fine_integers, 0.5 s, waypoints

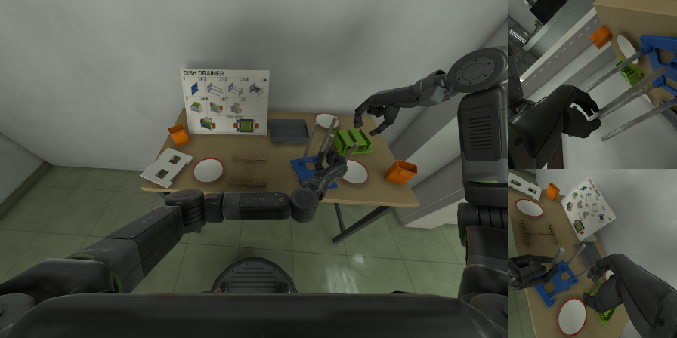R 481 -339 293, 0 0 -100, 82 58 0, 30, tips 15 24 124, 23 69 125, 7 69 125, -10 40 66, -21 39 60. L 453 -240 201, 100 -4 -3, 4 100 -1, 8, tips 16 -35 124, 24 -58 125, 6 -58 125, -10 -42 56, -22 -42 51. Base. Head 0 52. Camera 82 -3 628, 59 0 -81, 0 -100 0
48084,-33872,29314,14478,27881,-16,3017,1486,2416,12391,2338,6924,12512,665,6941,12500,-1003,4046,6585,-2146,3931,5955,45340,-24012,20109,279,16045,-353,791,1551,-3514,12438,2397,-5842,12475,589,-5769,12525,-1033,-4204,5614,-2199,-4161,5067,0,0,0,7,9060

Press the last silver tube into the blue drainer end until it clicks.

48086,-33855,29332,14475,27880,-15,3053,1500,2424,12393,2288,6948,12521,666,6998,12514,-1004,4039,6543,-2119,3942,5958,45129,-24398,19838,350,15661,-384,0,1799,-6317,11235,2168,-4619,11956,527,-4369,11819,-1007,-4186,5641,-2145,-4120,5088,0,-1,0,-6,9040
